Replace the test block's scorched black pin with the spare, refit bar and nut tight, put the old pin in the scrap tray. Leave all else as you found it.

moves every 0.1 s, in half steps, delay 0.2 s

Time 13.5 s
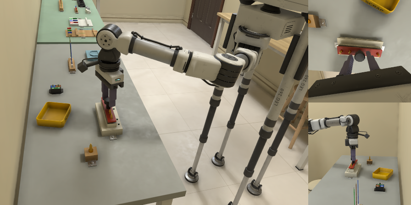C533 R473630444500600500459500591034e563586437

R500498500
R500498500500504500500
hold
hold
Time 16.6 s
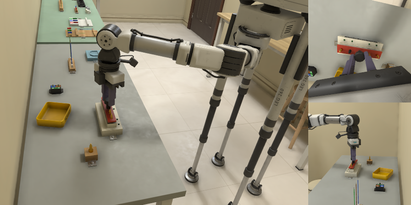C533 R473629444499600500581501441028e564576438

R503500499499382497500e500482506
R502500501499382497500
R502500501499384497500e499480508
R502500501499384497500
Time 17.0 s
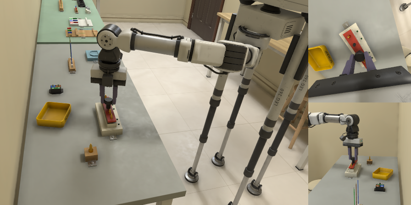C533 R473629444499600500594501535028e565573439

R503500499499392497511e496480509
R503500499501432498500
R502500501501474498500
hold
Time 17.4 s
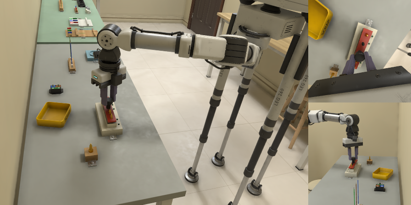C533 R473629444499600500550501587031e565569441

R500498500501508498500
R500498500500550500500
R500500500500594500500e500514496
R500502500500612500500
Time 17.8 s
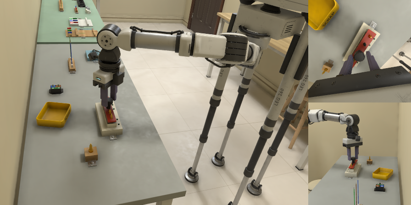C533 R473629444500600500558500581039e565570440

R497500501502616501500e500516496
R500500500502618501500
R500500500500618500500e500516496
R500500500500616500500
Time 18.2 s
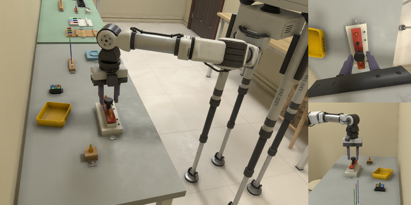C533 R473629444500600500598500520039e564574439

R500500500500616500500e497512497
R500500500502616501500
R500500500502616501500e499512497
R500500500500616500500
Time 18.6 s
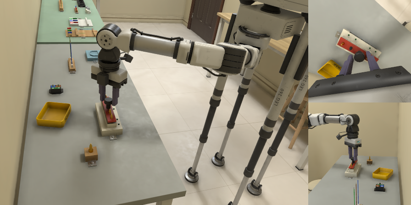C533 R473629444500600500571500429039e564577438

R500498500500618500500e498508499
R500500500500618500500
R500500500500616500500e496512498
R500502500500616500500
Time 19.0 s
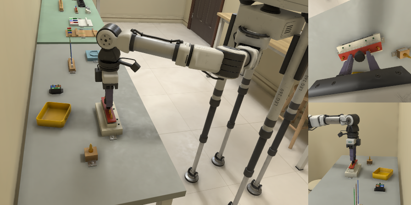C533 R473629444500600500491500400039e564580438

R500500500502616501500e496510498
R500500500502616501500
R500500500500616500500e496504500
R500500500500618500500
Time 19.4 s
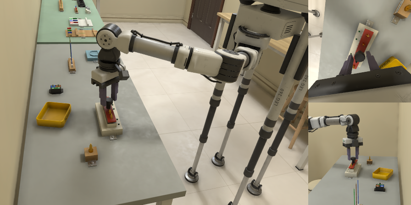C533 R473629444500600500425500434039e563582437

R498498499502618501500e503506499
R500500500502616501500
R500500500500616500500e503506499
R500500500500616500500
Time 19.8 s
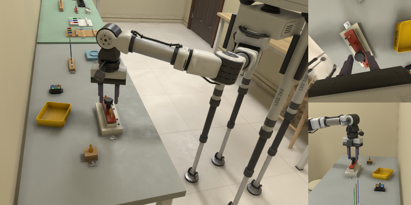C533 R473629444500600500401500516039e563584437

R500500500500616500461e503504499
R500502500502618501500
R500500500502610501500e498504499
R500500500500568500500
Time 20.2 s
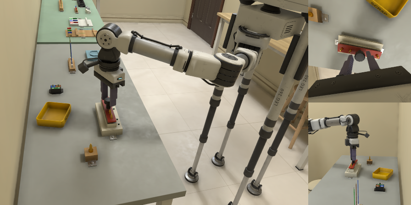C533 R473629444500600500459500591034e563586437

R500498500500524500500
hold
hold
R500498500500452500500
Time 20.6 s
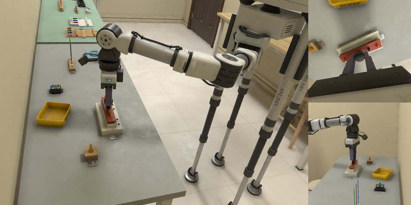C533 R473629444500600500488500599028e563586437

R500498500500402500500e497494501
R501498498498384499500
R501498498498384499500e499490502
R501498498498384499500
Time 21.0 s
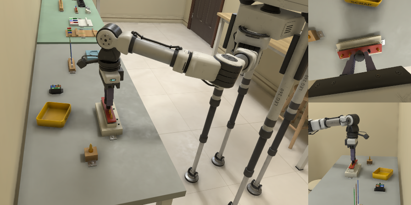C533 R473629444500600500445500583028e563585437

R501500498498382499500e499488502
R501500498498382499500
R501500498499384497500e498488504
R501500498499384497500
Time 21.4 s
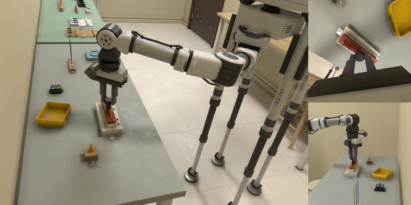C533 R473629444499600500401499511028e564584437

R501500498499382497500e498488504
R501500498499382497500
R503500499499384497500e498488504
R503500499499384497500
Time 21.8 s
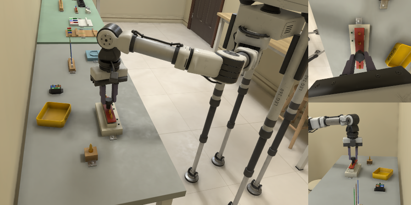C533 R473629444499600500428499431028e564582437

R503500499499382497500e498486504
R503500499501382498500
R503500499501384498500e498486504
R503500499501384498500
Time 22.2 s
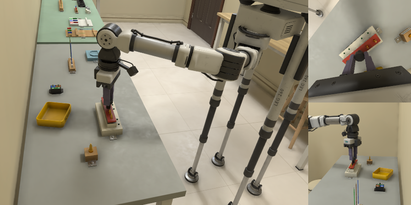C533 R473629444499600500518500402028e564579438

R503500499501382498500e500484504
R503500499501382498500
R502502501499384497500e502484505
R502502501499384497500
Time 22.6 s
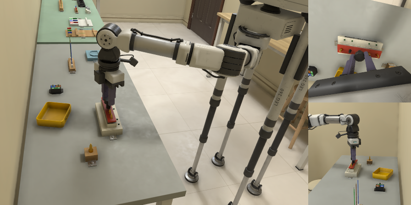C533 R473629444499600500581501441028e564576439

R502502501499382497500e500484506
R502502501499382497500
R502502501499384497500e499480508
R502502501499384497500
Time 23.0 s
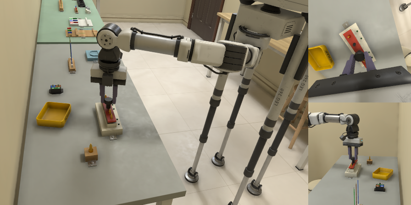C533 R473629444499600500597501525028e564573439

R502502501499392497511e499482508
R502502501501432498500
R500502500501474498500
hold
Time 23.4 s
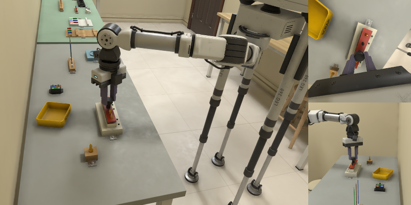C533 R473629444499600500550501587028e565569441

R500500500
hold
R500498500500510500500
R500500500500550500500
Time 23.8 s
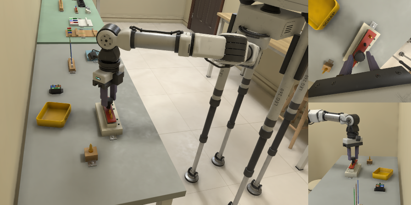C533 R473629444500600500545500589039e564569441

R500500500502592501500e500512496
R500500500502612501500
R500498500502616501500e498516495
R500500500500616500500
